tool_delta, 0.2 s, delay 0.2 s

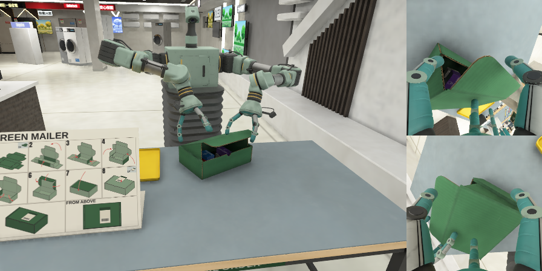R -9 386 952, 34 85 -39, -40 51 76, 142, tips 0 -80 146, 69 40 146, -73 42 145. L 177 414 982, -25 88 -41, 33 -32 -89, 124, tips 0 70 147, 60 -35 147, -62 -34 146. Base. Camera 553, 1 39 92, 100 -2 0

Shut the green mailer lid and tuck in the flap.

R459564487504504491500t500501500i500500500m503499501 L501499502500501500499t500501500i500500500m502499501 B500500500
